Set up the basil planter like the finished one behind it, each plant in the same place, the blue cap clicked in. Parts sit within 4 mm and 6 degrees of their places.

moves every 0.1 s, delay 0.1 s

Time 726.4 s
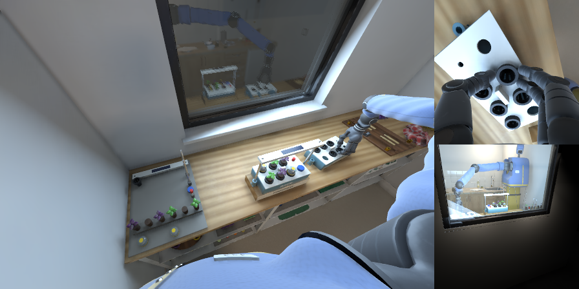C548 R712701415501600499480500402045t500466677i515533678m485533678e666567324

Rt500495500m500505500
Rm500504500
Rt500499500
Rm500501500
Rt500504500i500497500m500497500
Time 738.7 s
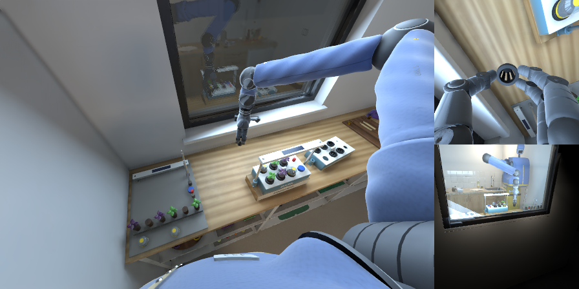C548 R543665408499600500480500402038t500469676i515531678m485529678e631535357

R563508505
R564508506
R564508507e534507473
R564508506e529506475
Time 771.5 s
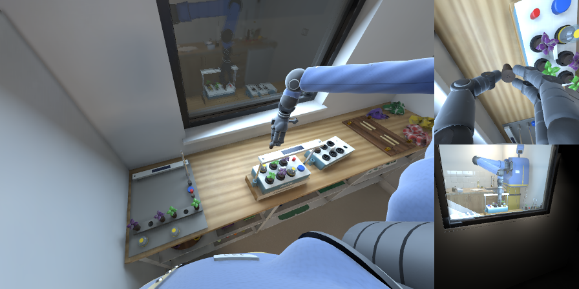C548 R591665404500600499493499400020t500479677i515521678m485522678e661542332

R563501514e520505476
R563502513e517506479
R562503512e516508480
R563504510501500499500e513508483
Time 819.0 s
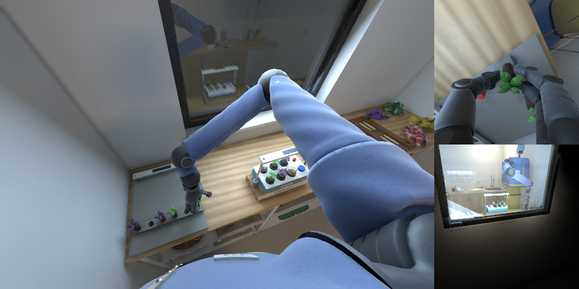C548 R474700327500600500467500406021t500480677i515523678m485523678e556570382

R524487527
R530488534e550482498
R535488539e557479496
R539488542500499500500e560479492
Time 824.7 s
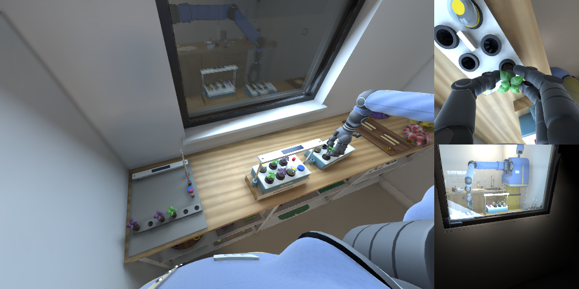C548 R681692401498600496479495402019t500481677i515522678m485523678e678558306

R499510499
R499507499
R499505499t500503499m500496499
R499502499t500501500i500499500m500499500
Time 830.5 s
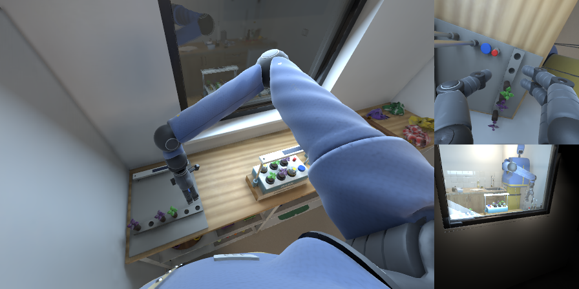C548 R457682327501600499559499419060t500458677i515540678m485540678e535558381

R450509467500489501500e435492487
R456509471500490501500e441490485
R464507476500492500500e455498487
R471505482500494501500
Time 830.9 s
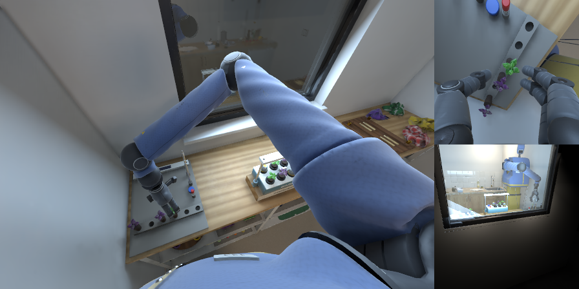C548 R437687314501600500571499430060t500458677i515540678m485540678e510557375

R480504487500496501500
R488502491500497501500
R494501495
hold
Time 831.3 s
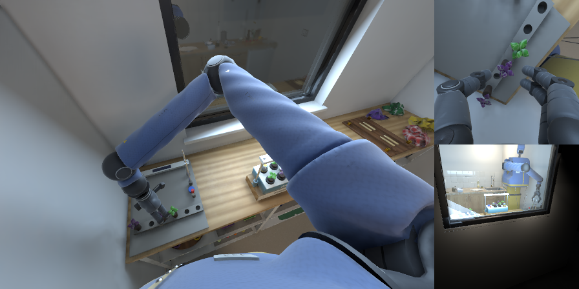C548 R429688309501600500575499434060t500458677i515540678m485540678e503558372

hold
hold
hold
hold
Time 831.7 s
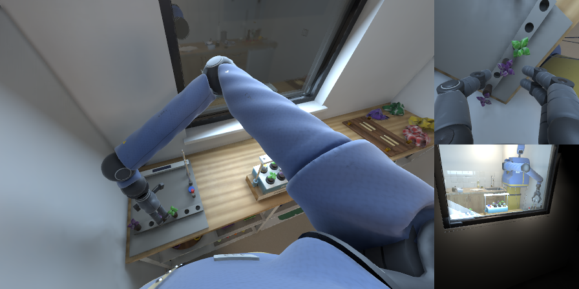C548 R429689309500600500575499434060t500458677i515540678m485540678e503559372

R500500499
hold
hold
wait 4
R499507499
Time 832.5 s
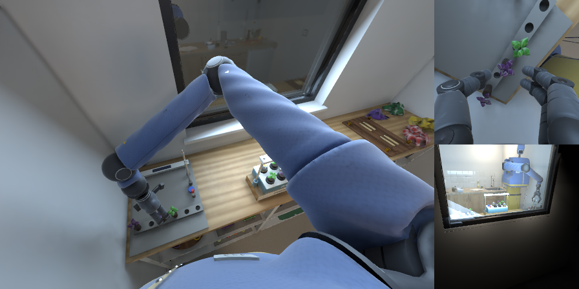C548 R429689309500600500575499434060t500458677i515540678m485540678e503559372

R499515500
R499520500
R499521500
R498520499
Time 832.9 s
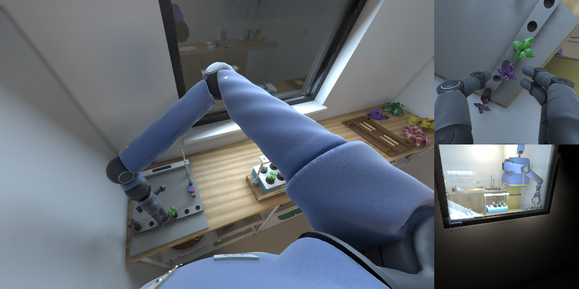C548 R429697310501600499575499434060t500458677i515540678m485540678e503565372

R499519498
R499515498
R499512499t500504500i500496500m500496500
R500509499t500505500i500495500m500495500
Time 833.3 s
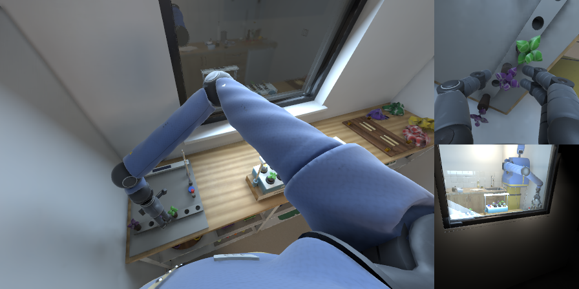C548 R429704310501600499575499434059t500458677i515540678m485540678e502570371

R500506499t500505500i500495500
R500503499t500505500i500495500m500495500
Rt500505500i500495500m500495500
Rt500505500i500495500
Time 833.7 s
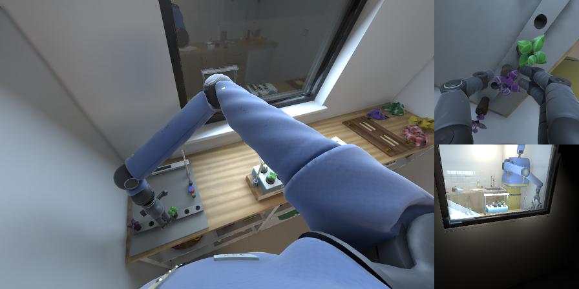C548 R429706310501600499575499434047t500465677i515534678m485534678e502572371

Rt500505500i500495500m500496500
Rt500505500i500495500m500496500
Rt500505500i500495500m500496500
Rt500505500i500495500m500496500
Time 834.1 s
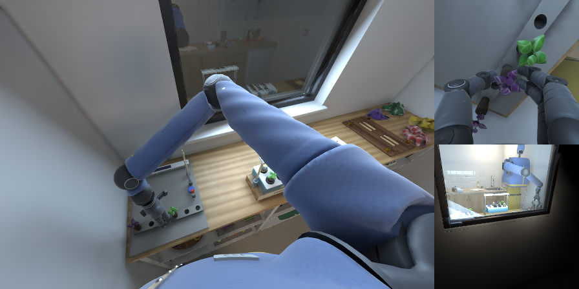C548 R429706310500600500575499434035t500471677i515528678m485529678e502572371

Rt500505500i500495500m500496500
Rt500505500i500495500m500496500
Rt500505500i500495500m500496500
Rt500505500i500495500m500496500
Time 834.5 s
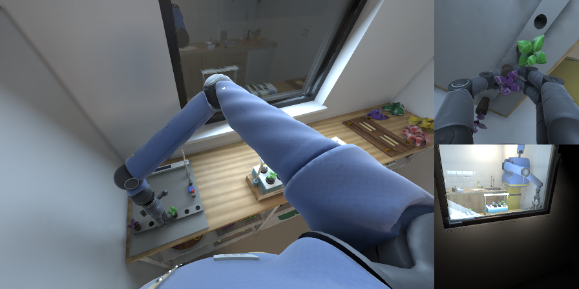C548 R429706310500600500575499434025t500476677i515522678m485525678e502572371

Rt500505500i500495500m500496500
Rt500499500i500500499m500496500
Rt500502499i500498499m500499500
Rt500506498i500496498m500498499
Ri500496499m500499499
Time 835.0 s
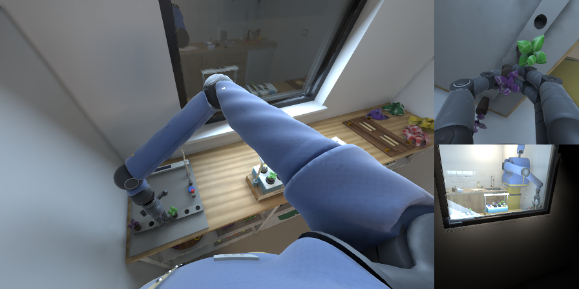C548 R429706310500600500575499434022t500477677i515521678m485522678e502572371

Rt500505498i500497499
Rt500503499
hold
Ri500496499
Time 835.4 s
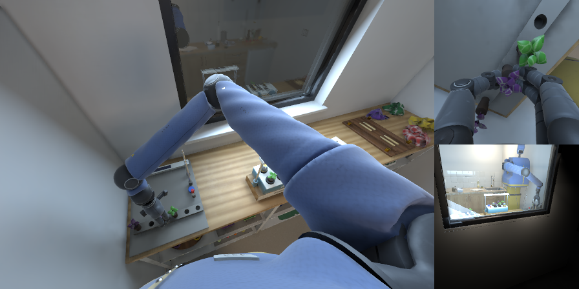C548 R429706310500600500575499434021t500478677i515521678m485523678e502572371

hold
Rt500504499
R500498499m500497499
R500491499
R499483499
R500476500e500481501
R501472501
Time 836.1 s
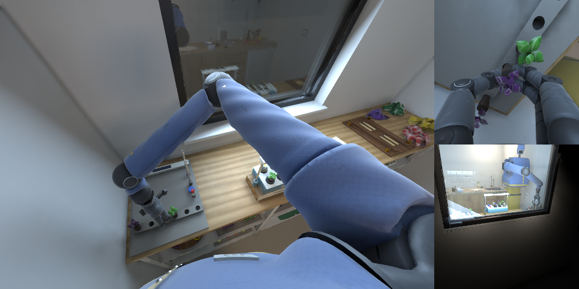C548 R429702310500600500575499434021t500478677i515521678m485523678e502567372

R502464504
R507459507
R515454515
R525454521t500505498
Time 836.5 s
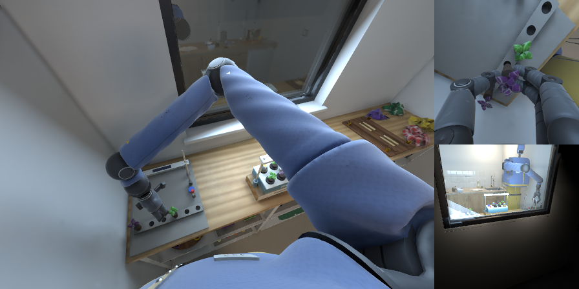C548 R432686313500600500575500434021t500478677i515521678m485523678e509554375

R536462528500499499500e550464514
R545472534
R550479538500499499500i500495499
R552484539500499500500
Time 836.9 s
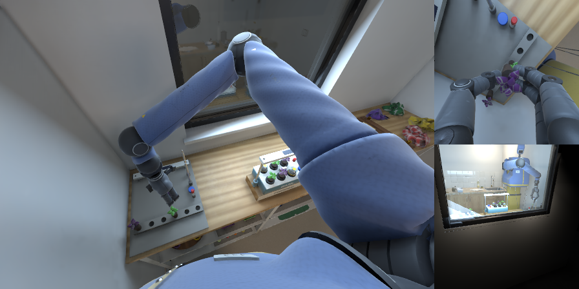C548 R448671326500600500576500435021t500479676i515521678m485523678e534541380

R552487538e572485505
R552487537500499499500
R551487536
R552488537
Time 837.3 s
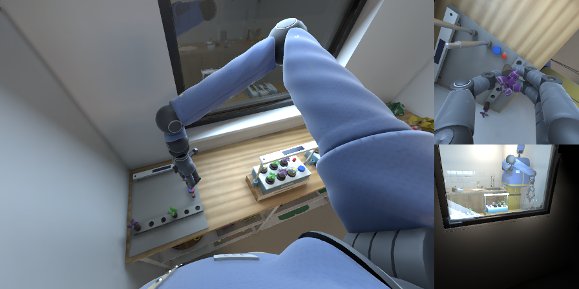C548 R471666343500600500577500436021t500479676i515521678m485523678e564535380

R553488537e570489489
R553489536e568490486
R554489536e566490482
R554490534e563493480
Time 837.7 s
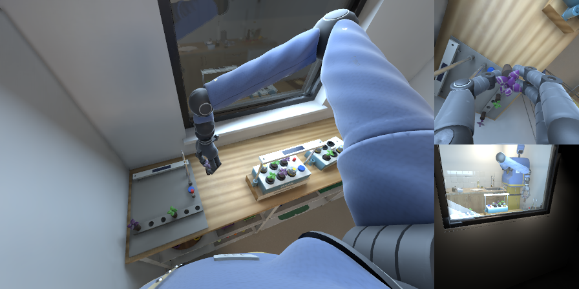C548 R494661359500600500577500436021t500479676i515521678m485523678e594530374

R555490532500499499500e563495477
R556490531e560497475
R557491530501499499500e557499473
R558491527e554500471
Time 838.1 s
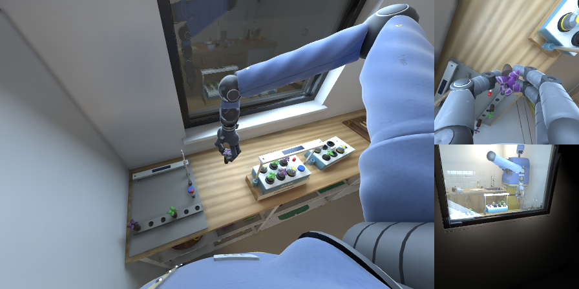C548 R516657372500600499577499437021t500479676i515521678m485523678e613529366

R560493525501499499500e554501468
R561494523e551504467
R561497523500499499500e546507468
R560499524e541507469
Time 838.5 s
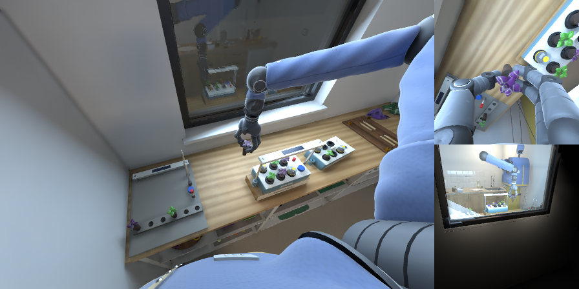C548 R545655385500600500578500438021t500479676i515521678m485523678e641530349

R560502525501499499500e537510470
R559503525501499499500e531509473
R559505525e526509476
R559506526e523510478
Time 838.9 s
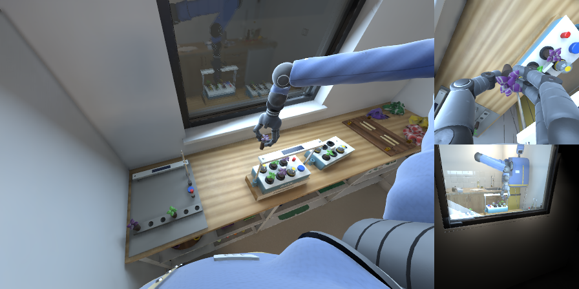C548 R571656396500600499579500439021t500479676i515521678m485523678e655533337

R559507527501499499500e520512481
R559508527e516510484
R559508526501499499500e512507487
R559508525e509507490
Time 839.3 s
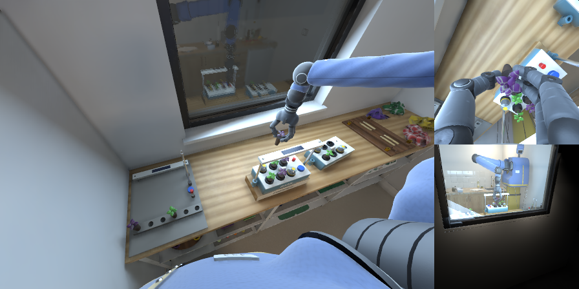C548 R598661408500600499580500440021t500479676i515521678m485523678e662537329

R559508524
R561508521501499499500
R562508517
R563508514
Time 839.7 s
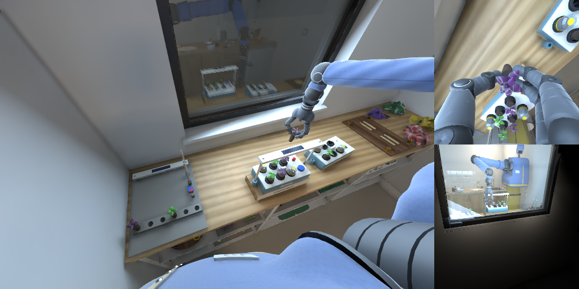C548 R624665417500600499581500441021t500479676i515521678m485523678e666540324

R564508508
R564508503501499499500
R564507496
R564506490
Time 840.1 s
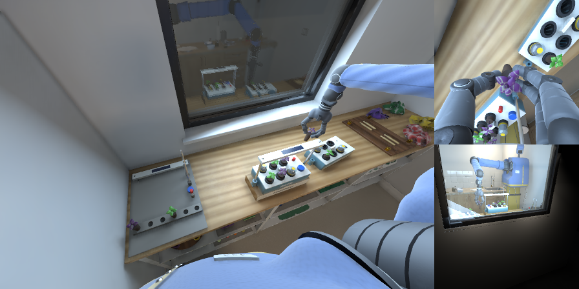C548 R653669420499600499581500442021t500479676i515521678m485523678e670545319

R563506484e513517482
R560507480501499499500e513518481
R555510479
R548511482
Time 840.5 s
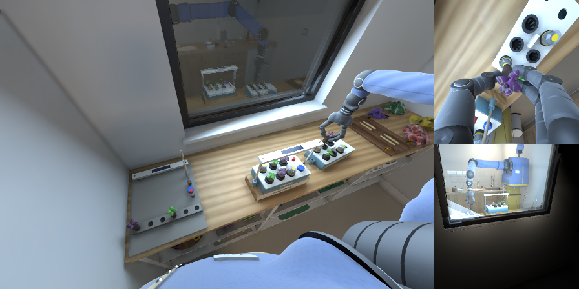C548 R680673413499600500582500443021t500479676i515521678m485523678e676551309

R537514485
R526516489e500511502
R515514493500499499500e498511506
R506511495
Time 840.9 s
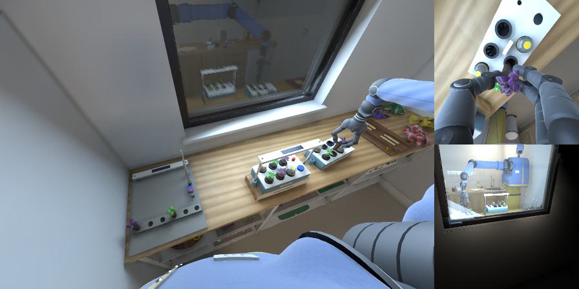C548 R694679409500600500582500443021t500479676i515521678m485523678e677554307

R501505498
hold
hold
hold
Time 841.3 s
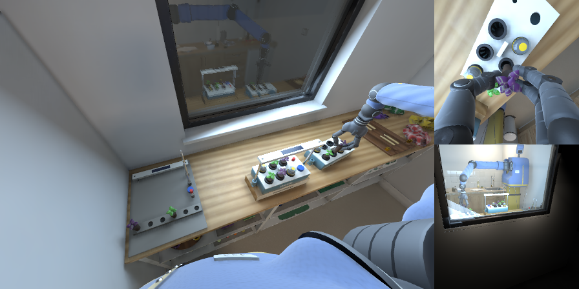C548 R696683408500600500582499443021t500479676i515521678m485523678e677555307

hold
R499498498
R498497498
hold
R498497498
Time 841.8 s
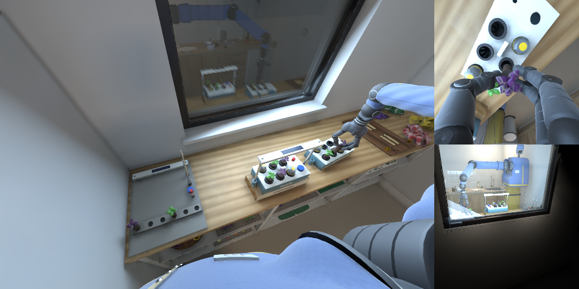C548 R696683408500600500582499443021t500479676i515521678m485523678e677555307

hold
hold
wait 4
R498504499500500498500
R496511500500501496500
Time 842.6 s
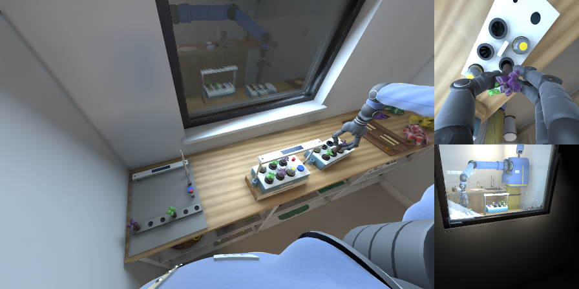C548 R696684408501600500582499443021t500479676i515521678m485523678e677556307

R497516500
R498518499500500498500
R499517498
R499515497500500500500
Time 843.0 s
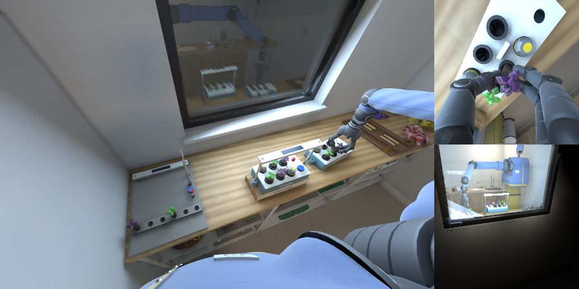C548 R695692408505600499582495443021t500479676i515521678m485523678e676558310

R499512498
R499509498
R499506499
R499505498t500503499i500496499
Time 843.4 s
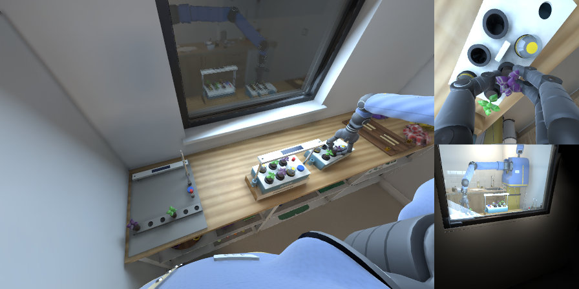C548 R695697408504600499582496443021t500479676i515521678m485523678e675560312

R499502498t500501500i500499500m500499500
Rt500499500i500501500m500501500
Rt500498500i500502500m500502500
Rt500497500i500504500m500504500
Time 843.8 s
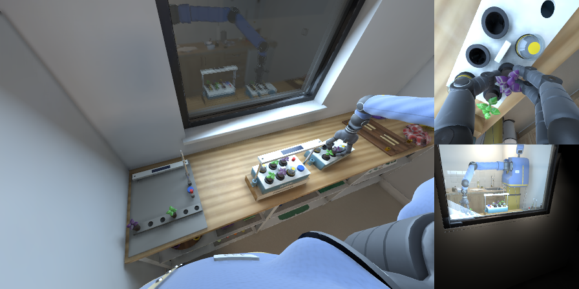C548 R695698408504600499582496443023t500477677i515522679m485524678e674560312

Rt500496500i500505500m500505500
Rt500487500i500512500m500512500
Rt500483500i500516500m500516500
Rm500512500
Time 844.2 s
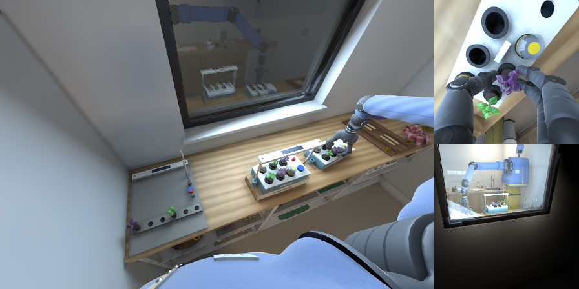C548 R695698408504600499582496443045t500466677i515533679m485534678e675560312

Rm500506500
hold
hold
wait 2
R499487499
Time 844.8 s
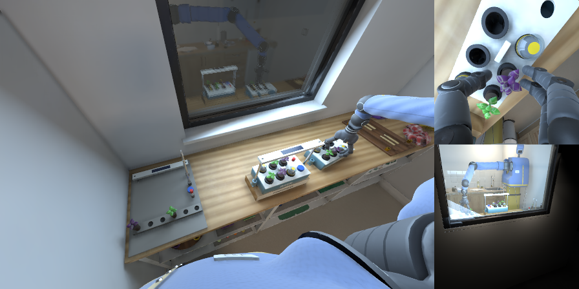C548 R695698408504600499582496443060t500458677i515541679m485540678e675560312

R499476499
R499466498
R495462498
R478467501500502500500
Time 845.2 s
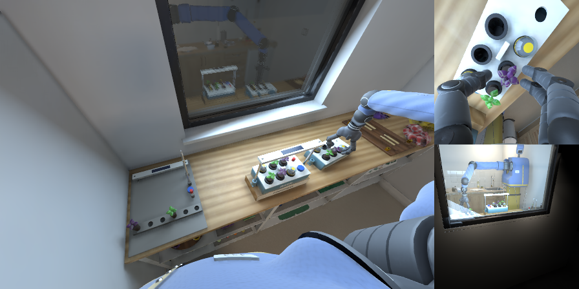C548 R695690408505600500582496443060t500458677i515541679m485540678e676558309

R458476506499503501500e494491511
R443485509499504501500
R437491509499505500500
R434496507499506500500
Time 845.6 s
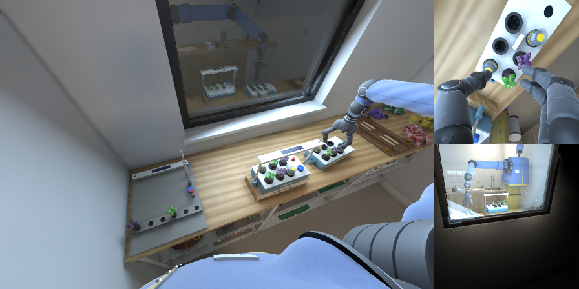C548 R677680411504600499579496439060t500458677i515541679m485540678e675554311

R434497506500506501500
R434498506500506501500e486498523
R435499506500506501500e482498527
R433499507500507501500e482498528
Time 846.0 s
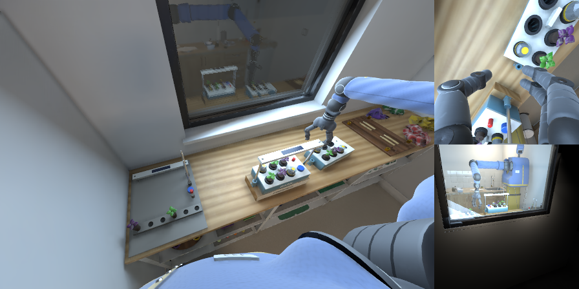C548 R648679415504600499573496432060t500458677i515541679m485540678e670552319

R434499505500507501500e480500528
R433500503500507501500e478499529
R434501500500507501500
R434498498500507501500
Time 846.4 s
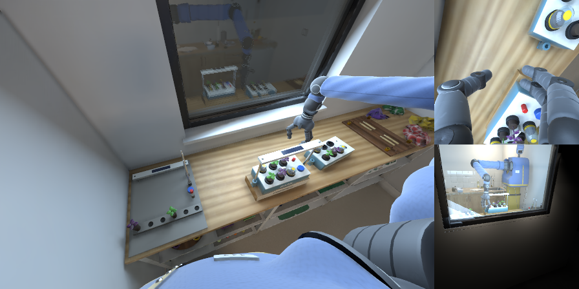C548 R620679417504600499565497424060t500458677i515541679m485540678e662551331

R434499495500507501500
R434499493500508501500e475501527
R435499490500508501500
R435498487500508501500
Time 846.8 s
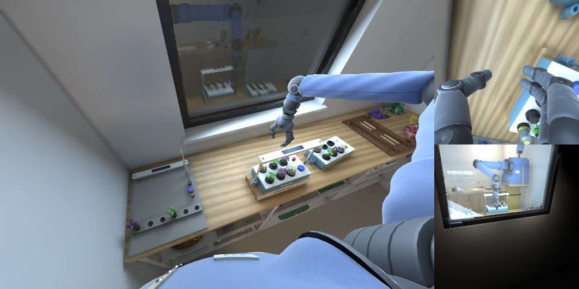C548 R592680416503600499556497417060t500458677i515541679m485540678e652552342

R436499482500509501500
R437499479500510501500
R439499476500510500500
R440500471500510500500e473501522
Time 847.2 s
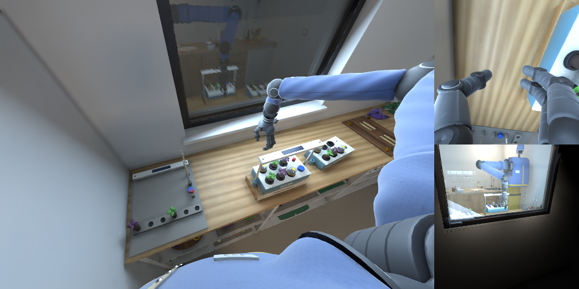C548 R565680408502600499544498410060t500458677i515541679m485540678e642555351

R441500468500511501500e474501520
R443500465500511501500
R446502462500511501500
R448503460500511501500e472509518
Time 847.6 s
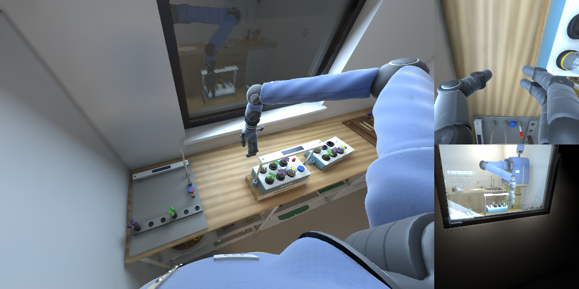C548 R540681395502600499529498404060t500458677i515541679m485540678e630557360

R449504457499511500500
R450503456500512500500e462495521
R452503455500512501500e461494520
R452503454500512501500e460503518
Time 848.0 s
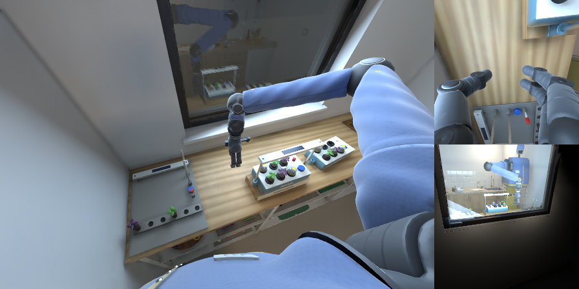C548 R518683377502600500512499401060t500458677i515541679m485540678e612556369

R452504453499512500500e459514517
R452503454499512500500e454514517
R451502456500511501500e451511515
R450502457500510500500
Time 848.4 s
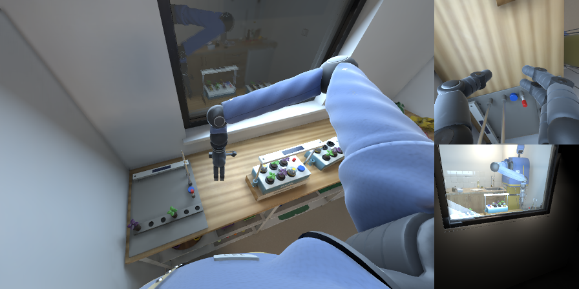C548 R498684358501600499494499400060t500458677i515541679m485540678e591560378

R448498458500510500500
R448502457500509500500
R448501458500508501500e438512505
R448502458500506501500e436511502
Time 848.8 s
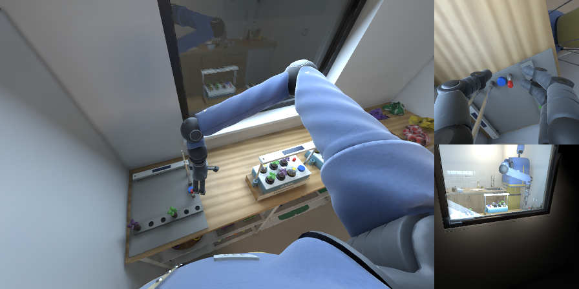C548 R476686340501600500480500402060t500458677i515541679m485540678e563566382

R449502459500505500500e434508499
R454503462500505500500e432489496
R458503465500505500500e433471494
R466502472500504501500e449479492
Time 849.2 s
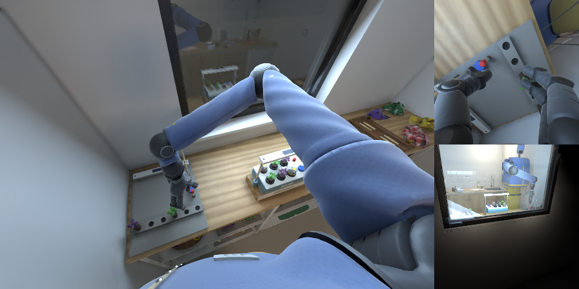C548 R455687323501600500471500404060t500458677i515541679m485540678e531562380

R474502477500503501500e465496492
R482502484
R489503490
R494501495
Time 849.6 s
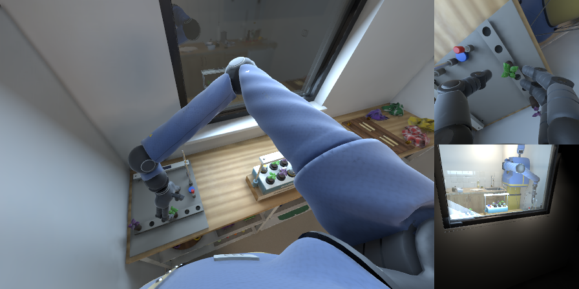C548 R445689315501600500468500405060t500458677i515541679m485540678e519562378

hold
hold
hold
hold
hold
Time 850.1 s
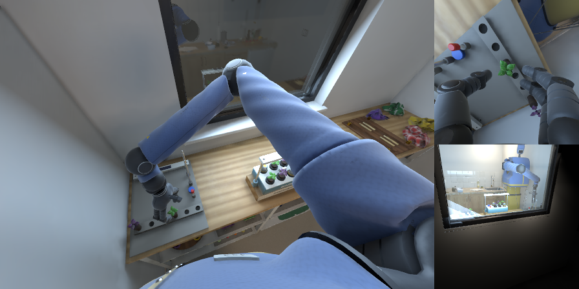C548 R444689314500600500468500405060t500458677i515541679m485540678e519562378

R500500499500501500500
hold
hold
hold
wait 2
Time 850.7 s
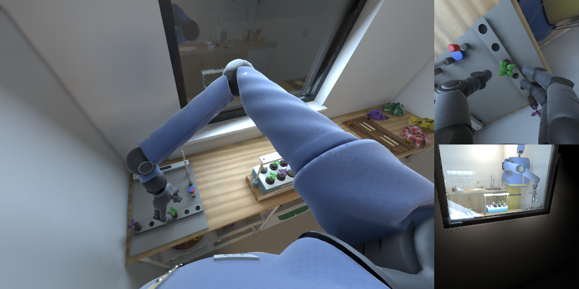C548 R444690314500600500467500406060t500458677i515541679m485540678e519563378

hold
R499507500
R499515500
R499520500
R499522500
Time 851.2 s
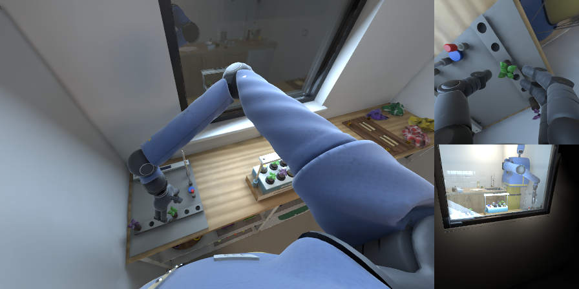C548 R444694315500600500467500406060t500458677i515541679m485540678e519565378

R499520499
R499518498
R499515499
R500512499t500505500i500495500m500496500e500508499
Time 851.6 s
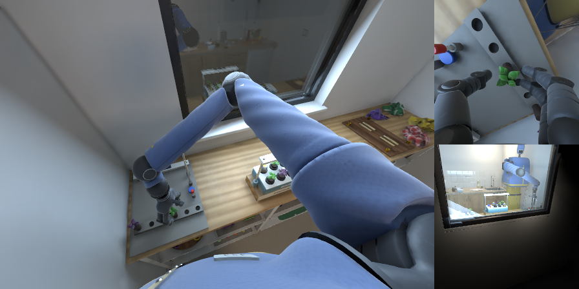C548 R444704315501600500467500406060t500458677i515541679m485540678e519574377

R500509498i500494500m500495500e499505499
R499506499t500505500
R499503499t500506499i500494499m500495500
Rt500506499i500494499m500495500
